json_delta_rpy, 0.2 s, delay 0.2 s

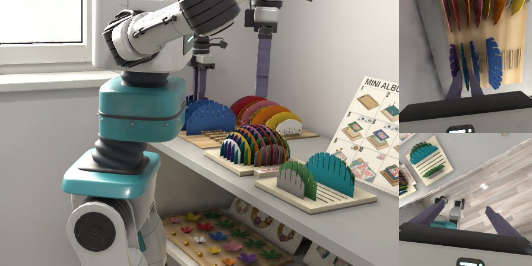R 329 -200 325, 0 0 -100, 0 -100 0, 128. L 109 682 105, 0 1 -100, 57 -82 0, 20. Base. Camera 334 -1607 573, -9 96 -25, 99 11 4

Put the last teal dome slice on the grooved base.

{"left": {"position": {"x": -0.1, "y": 0.0, "z": -0.3}, "grip": 0.00}}
